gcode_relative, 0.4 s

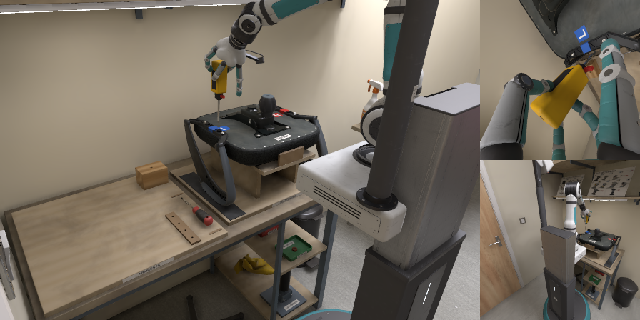R 614 164 478, 66 2 -75, -5 100 -2, 40, tips 0 -30 145, 96 -31 142, 14 22 145, -19 20 146, -89 -29 145. Base. Camera -426 854 791, 71 -54 -46, -60 -80 2

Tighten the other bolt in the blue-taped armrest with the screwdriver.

G91 G1 X76.0 Y2.9 Z2.2 A-0.5 B-0.1 C-2.5 S24.8
M100 (middle) 1.4 -0.8 0.1
M100 (ring) 1.1 0.9 0.6
